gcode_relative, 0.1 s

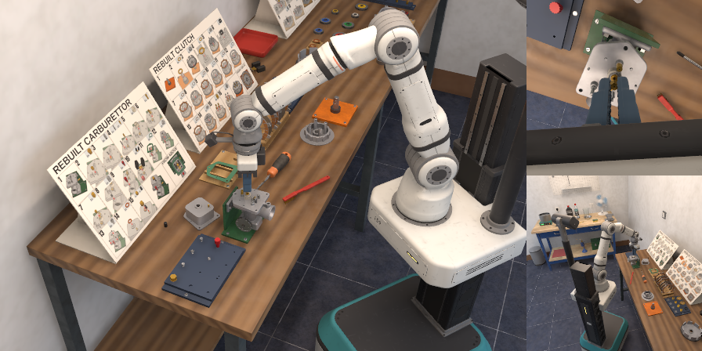R 513 -169 1006, 0 0 -100, -43 -90 0, 7. Base. Camera 1066 941 2119, -36 -66 -66, -88 47 0

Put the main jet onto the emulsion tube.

G91 G1 X0.1 Y0.0 Z-1.3 A0.0 B0.0 C0.0 S4.1
